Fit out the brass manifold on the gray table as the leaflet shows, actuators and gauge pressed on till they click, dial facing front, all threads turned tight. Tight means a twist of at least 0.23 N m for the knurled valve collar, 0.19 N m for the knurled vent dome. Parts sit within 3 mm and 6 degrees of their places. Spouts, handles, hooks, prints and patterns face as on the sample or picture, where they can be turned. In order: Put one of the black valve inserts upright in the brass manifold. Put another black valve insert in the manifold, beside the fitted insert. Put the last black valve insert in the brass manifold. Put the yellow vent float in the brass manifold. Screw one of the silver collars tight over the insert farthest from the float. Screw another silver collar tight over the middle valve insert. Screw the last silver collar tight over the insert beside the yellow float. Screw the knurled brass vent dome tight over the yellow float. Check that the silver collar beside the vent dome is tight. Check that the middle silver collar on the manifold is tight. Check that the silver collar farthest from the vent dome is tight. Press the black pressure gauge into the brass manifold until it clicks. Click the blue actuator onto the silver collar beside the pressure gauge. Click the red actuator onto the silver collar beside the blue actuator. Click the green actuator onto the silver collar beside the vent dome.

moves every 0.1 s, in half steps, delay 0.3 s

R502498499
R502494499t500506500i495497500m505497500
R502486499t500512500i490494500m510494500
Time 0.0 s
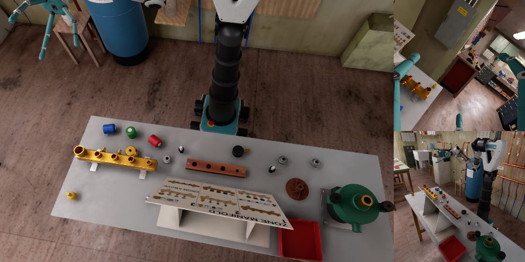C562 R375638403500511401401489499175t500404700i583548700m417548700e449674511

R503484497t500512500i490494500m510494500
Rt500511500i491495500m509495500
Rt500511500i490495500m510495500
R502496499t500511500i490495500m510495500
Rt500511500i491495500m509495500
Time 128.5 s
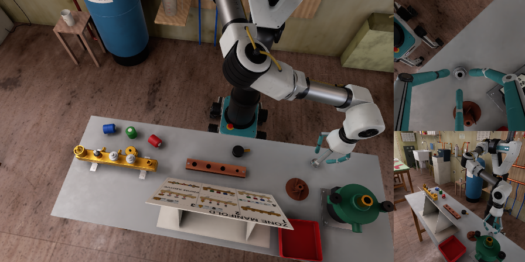C562 R611721334501600500517500401046t500471700i525515700m474515700e528619362

R503498501500500500500
hold
hold
R501504502
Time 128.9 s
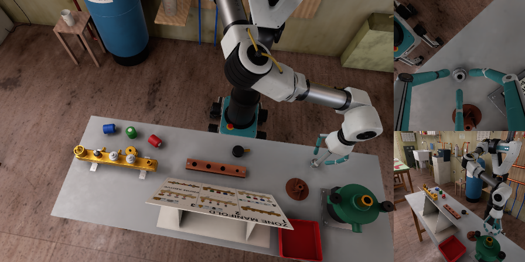C562 R611724334500600500517500402046t500471700i525515700m474515700e529620362

R501514502
R501526502500498500500
R503534501t500503500i497498500m503498500
R501530502t500505500i495497500m505497500
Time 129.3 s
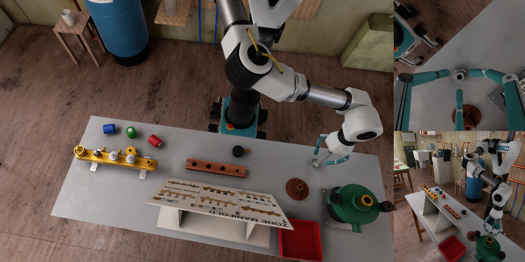C562 R611724334500600500517500402046t500471700i525515700m474515700e529621363

R500520500t500505500
R501510502t500505500i495497500m505497500
Rt500505500i495497500m505497500
R501500502501502502500t500505500i495497500m505497500
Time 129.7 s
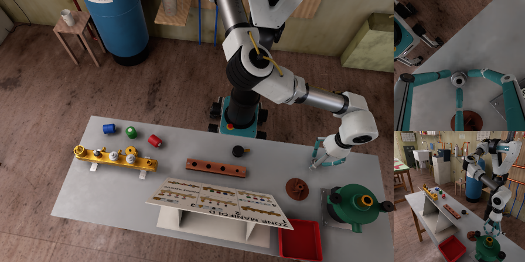C562 R612729334500600500518500402038t500475700i522513700m478513700e530624364

Rt500501499i498499499m502499499
Rt500507497i490494496m510494496
Rt500514495i482490493m518490493
Rt500513496i483491494m517490494
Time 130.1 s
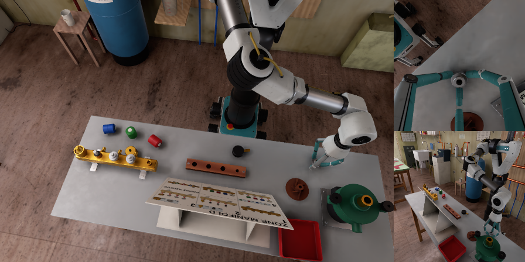C562 R611730334500600500518500402030t500479700i518511700m481511700e531625364

Rt500512497
Ri484491494
hold
hold
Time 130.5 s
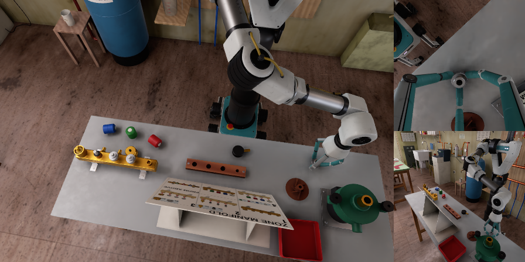C562 R611730334500600501517501401028t500480698i517510699m482511699e531625364

R499498503
hold
R498498501
hold
hold
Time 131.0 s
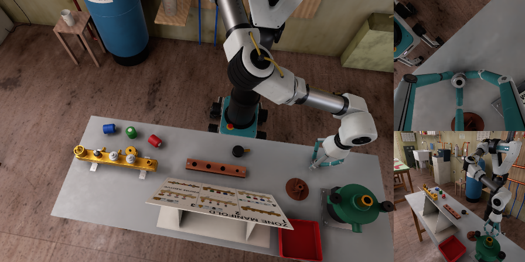C562 R611731334500600501517501401028t500480699i517510699m482511699e531625364

R501492502
R499484503
R491472505497498499500e480476490
R482466508495494497500
R460462513492486496500
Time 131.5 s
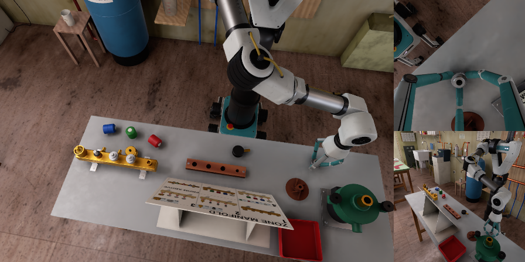C562 R611730334500600501517501402028t500480699i517510699m482511699e531625364

R441462519490478495500
R415466524487470494500
R400474529483464493500t500513496i481490493m518488493e372462489
R388478531481462494500t500515495i479489492m520487492e368462497
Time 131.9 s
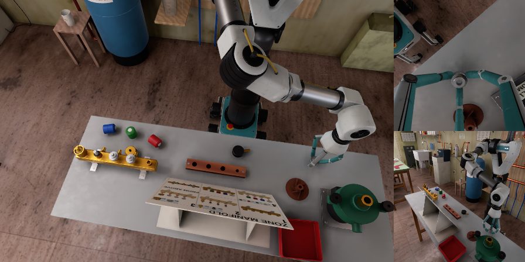C562 R607725335501600497522497403028t500480699i517510699m482511699e525620362

R385480534480460498500t500517495i477488491m523486491e373462506
R384480530480458502500e378462513
R385480527478458505500t500516495i478487491e386462519
R384482526477458508500e388462524
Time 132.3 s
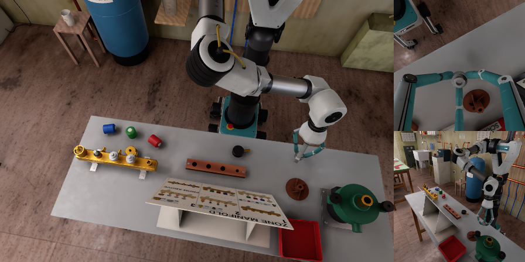C562 R590720338507599487542486410027t500480698i517510699m482510699e504614360

R384482524478460509500e394466531
R384482524478460511500
R385482523478460511500e379498555
R385482523477460514500e366530574
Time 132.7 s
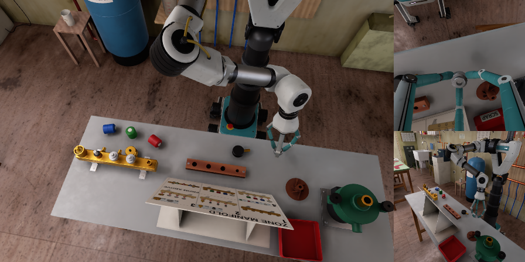C562 R569717342509597476563476427027t500481698i517510699m482510699e483607363

R383482522478462516500t500513497i481489493m520488493e362552592
R384480517481462519500t500510497i484491494m516490494e368554605
R385480515486462521500t500512496i482490493m518489493e380540609
R385480510490462527500t500515495i479489492m520488492e397520603
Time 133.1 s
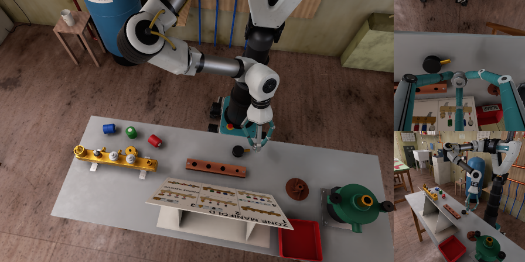C562 R549714345510593465581472448027t500480698i517510699m482510699e462606371

R386480506493464530500t500517495i477488491m523487491e412502596
R387480503495464531500e424496595
R387480502498464532500e429486593
R386480504500464532500t500516495i477487491e436484595
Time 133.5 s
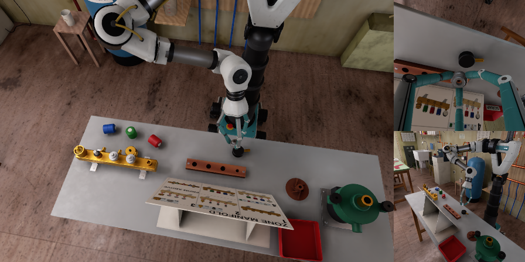C562 R527710347506591459593480470027t500480698i517510699m482510699e441614389

R386480504500464532500e445476590
R386480504502464531500e450478592
R385480502502464533500e455482593
R385480502506464530500
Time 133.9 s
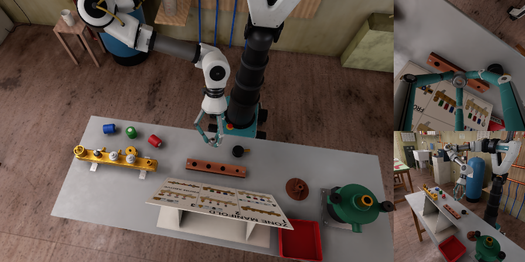C562 R506707348498591459600498492027t500481698i517510699m482511699e429612405

R384478498507462529500
R384478494513462525500
R385478490516462522500e476474580
R384478488518462517500
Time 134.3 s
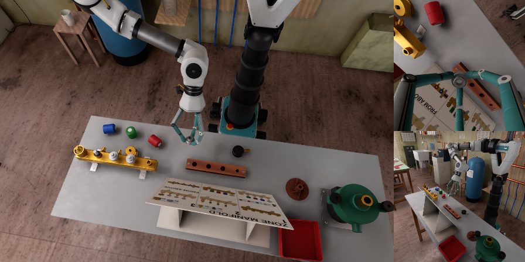C562 R482704348490591460597518517027t500481698i517510699m482511699e419607425

R382478486521460514500
R381476484523460513500
R383476484523458511500
R383478484523458511500
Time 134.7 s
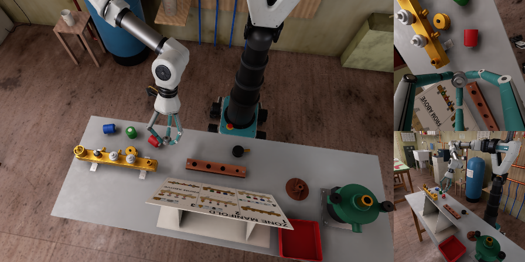C562 R464701347488593466589525538027t500481698i517510699m482511699e416604434

R383478484522458510500
R382480482523458507500
R382480482523458505500e503482484
R384486479521458501500e506482473
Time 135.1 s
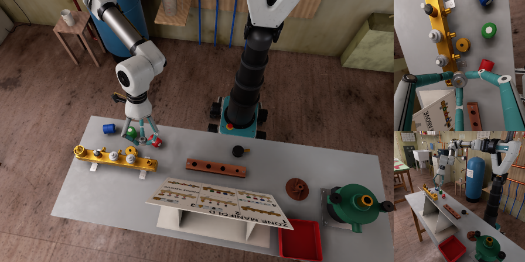C562 R443698344490597477575523562027t500481698i517510699m482511699e415600440

R386492479521458499500e508484461
R389502478520460496500e512492446
R398508477517462494500e515496438
R415514479515468493500
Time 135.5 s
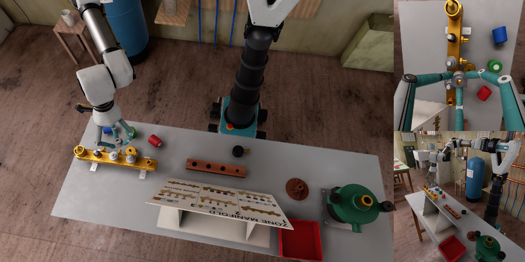C562 R422696341493599488557514581027t500481698i517510699m482511699e415597438

R436518485511474494500
R461520492506482498500t500514496i479489492m521487492
R480518498502490499500t500510498i484491494m516490494
R494512502
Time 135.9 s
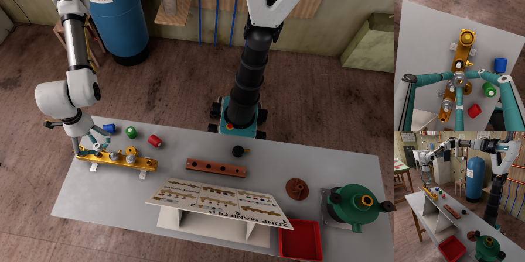C562 R405698338499600498538503592027t500481698i517510699m482511699e417595428

R499504503
Rt500511497i484492495
hold
hold
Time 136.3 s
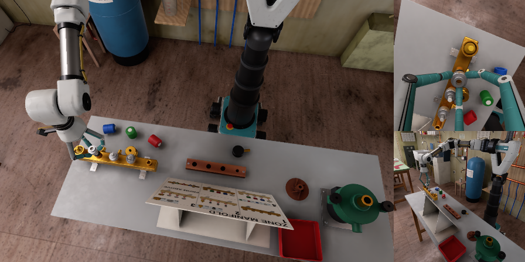C562 R400702337500600499532500595028t500480699i517510699m482510699e419597423

hold
hold
R505496503
hold
hold
